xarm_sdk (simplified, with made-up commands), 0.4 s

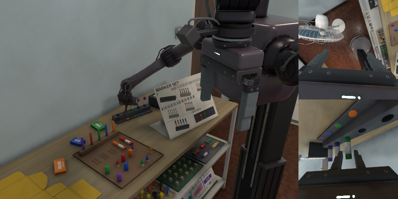R 284 -725 891, -35 -72 -60, 90 -43 -1, 31. L 397 344 1416, 0 0 -100, 0 -100 0, 110. Base. Camera 670 701 1647, -30 -84 -44, -94 34 -1
right.set_servo_cartesian([284.3, -725.3, 890.9, -179.4, 53.1, 64.9])
right.set_gripper_position(236)
left.set_servo_cartesian([396.7, 343.7, 1416.2, -180.0, 0.1, 0.0])
left.set_gripper_position(850)
base.move(0.0, 0.0, 0.0)

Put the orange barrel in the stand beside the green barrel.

right.set_servo_cartesian([312.0, -684.5, 925.1, -190.7, 47.7, 48.3])
left.set_servo_cartesian([396.7, 343.8, 1416.2, -180.0, 0.2, 0.0])
base.move(0.1, -0.1, 0.0)
